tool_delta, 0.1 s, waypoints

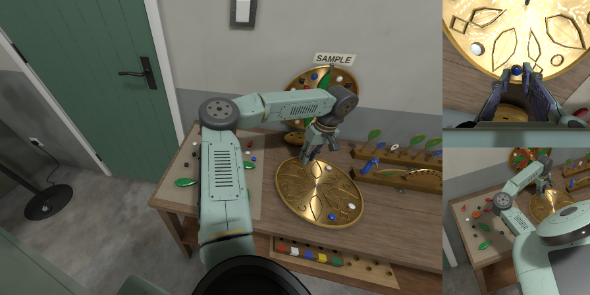R 341 486 442, 0 100 1, -99 0 -14, 23. Base. Camera 1306, 0 70 72, 100 0 0

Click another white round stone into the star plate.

R499510493500500501500 B500500500
